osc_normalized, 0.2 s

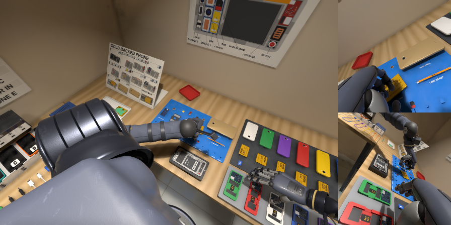R 460 -65 90, -4 26 -97, -13 96 26, 96, tips 15 -12 123, 21 106 124, 4 106 125, -13 107 122, -28 104 102. L 458 277 53, 9 -7 -99, -89 -45 -4, 11, tips 17 -28 107, 17 -66 108, 7 -43 74, -10 -40 66, -22 -39 59. Base. Head 51 51. Camera 97 60 717, 39 49 -78, 78 -62 0

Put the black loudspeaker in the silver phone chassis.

[0.000, 0.000, 0.000, 0.000, 0.000, 0.000, -1.00, 0.000, 0.000, 0.000, 0.000, 0.000, 0.000, 0.000, 0.000, 0.000, 0.000, 0.000, 0.000, 0.000, 0.000, 0.000, 0.201, 0.214, 0.001, -0.019, -0.001, -0.086, 0.77, 0.000, 0.000, 0.000, 0.000, 0.000, 0.000, 0.000, 0.000, 0.000, 0.000, 0.000, 0.000, 0.000, 0.000, 0.000, 0.000, 0.000, 0.000, 0.000, 0.000]
